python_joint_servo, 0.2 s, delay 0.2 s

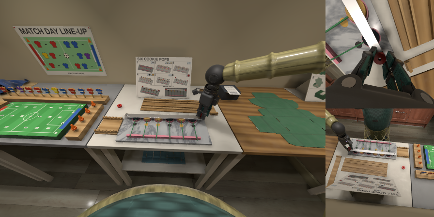R joints 143 44 39 124 -63 -65 12, 593 -208 73, 1 0 -100, 72 -69 1, 28. Torso joints 466. Camera 134 3 502, 75 3 -65, 4 -100 0
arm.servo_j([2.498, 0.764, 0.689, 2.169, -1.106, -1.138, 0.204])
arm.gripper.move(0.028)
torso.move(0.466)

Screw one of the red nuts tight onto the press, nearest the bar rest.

arm.servo_j([2.589, 0.666, 0.555, 2.166, -1.012, -1.031, 1.006])
arm.gripper.move(0.026)
